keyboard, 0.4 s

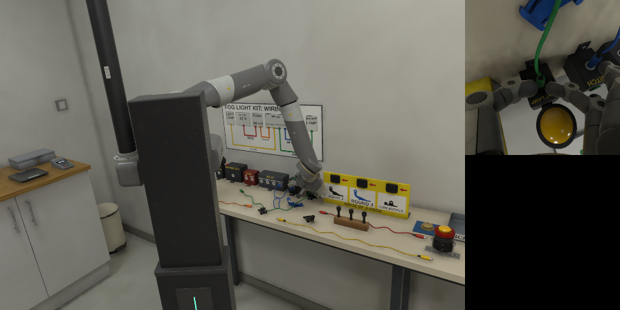R 302 690 1435, 15 72 68, -71 -40 58, 10, tips 0 -19 159, 30 94 176, 0 14 161, -30 95 176. Base. Camera 733, -3 31 95, 99 10 0

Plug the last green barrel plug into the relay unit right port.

> r2 s1 z10 thumb 0 -2 -1 index 0 27 -16 middle 0 4 -1 ring 0 27 -16
